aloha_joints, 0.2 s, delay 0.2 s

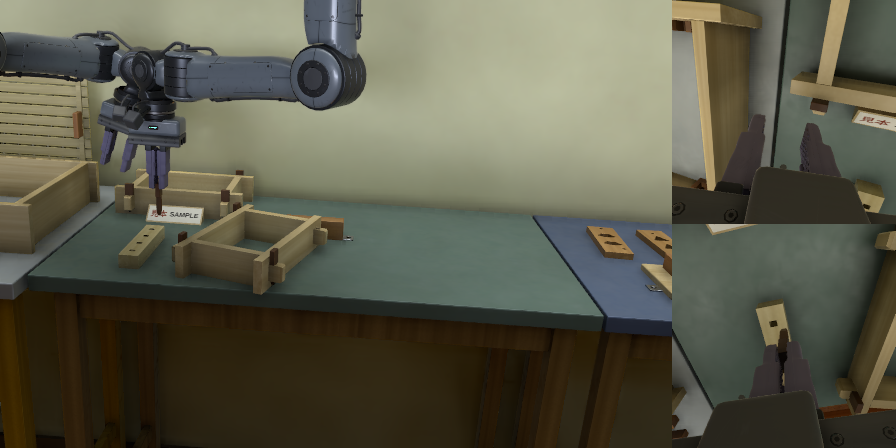R joints -4 9 -66 100 9 -90 56, 187 58 123, 0 0 -100, 2 -100 0, 8. L joints -6 14 -22 101 -56 -97 77, 318 193 120, 5 28 -96, -4 -96 -28, 34. Torso joints 675. Base. Camera -1070 -368 484, 95 6 -31, 9 -99 6
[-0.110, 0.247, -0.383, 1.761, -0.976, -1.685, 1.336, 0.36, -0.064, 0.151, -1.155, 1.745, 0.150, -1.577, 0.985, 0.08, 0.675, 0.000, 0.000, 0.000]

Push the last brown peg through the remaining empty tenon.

[-0.110, 0.247, -0.383, 1.761, -0.976, -1.686, 1.336, 0.36, -0.211, 0.319, -0.963, 1.985, 0.165, -1.604, 0.889, 0.00, 0.675, 0.000, 0.000, 0.000]
